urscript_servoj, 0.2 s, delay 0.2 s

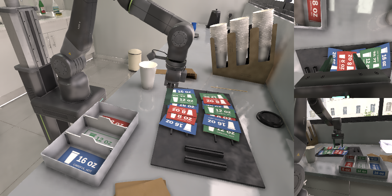R joints 1 35 78 0 71 -7, 563 -79 102, -7 -1 -100, -9 100 0, 64. Torso joints 450. Base. Camera 630 -626 448, -22 80 -55, 96 29 4
servoj([0.0242, 0.6107, 1.3610, -0.0079, 1.2343, -0.1136])
rq_move(107)
set_torso([0.450])
set_base([0.000, 0.000, 0.0000])

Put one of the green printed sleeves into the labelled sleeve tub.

servoj([-0.1096, 0.7135, 1.2001, -0.0003, 1.2522, -0.0246])
rq_move(104)
set_base([0.000, 0.000, -0.0001])
